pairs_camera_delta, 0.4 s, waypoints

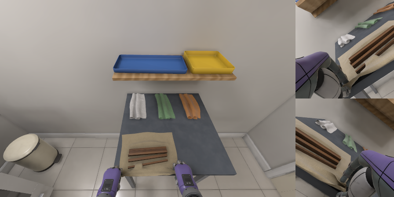R 131 344 523, 0 50 87, -1 -87 50, 20, tips 15 29 124, 21 65 125, 4 64 125, -13 65 122. L -129 355 514, 0 49 87, 0 87 -49, 0, tips 16 -44 122, 20 -57 125, 4 -55 124, -13 -52 122. Base. Head 0 45. Camera 632, 0 -71 -70

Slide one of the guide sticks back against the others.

R: position x=-4 y=-19 z=-13 rotation rx=-4.5 ry=-0.8 rz=-0.9 grip=+13 thumb thumb_x=+0 thumb_y=-6 thumb_z=+0 index index_x=+0 index_y=+7 index_z=+0 middle middle_x=+0 middle_y=+8 middle_z=+0 ring ring_x=+0 ring_y=+6 ring_z=+0 | L: thumb thumb_x=+1 thumb_y=-8 thumb_z=-3 index index_x=+0 index_y=+7 index_z=-2 middle middle_x=+0 middle_y=+1 middle_z=-1 ring ring_x=+0 ring_y=+0 ring_z=+0 | base forward=+0 left=+0 turn_left=+0.0
